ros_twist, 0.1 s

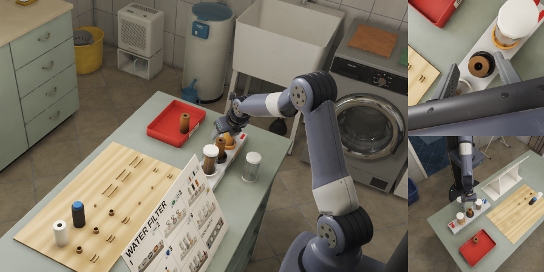R 546 -351 153, 38 -27 -89, -59 -81 0, 58. Base. Camera 155 884 1198, 27 -72 -64, -90 -43 10

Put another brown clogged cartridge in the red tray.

twist: {linear: {x: -0.001, y: 0.003, z: -0.063}, angular: {x: 0.00, y: 0.00, z: 0.00}}
gripper: {position: 0.058}
cmd_vel: {linear: {x: 0.000, y: 0.000}, angular: {z: 0.00}}
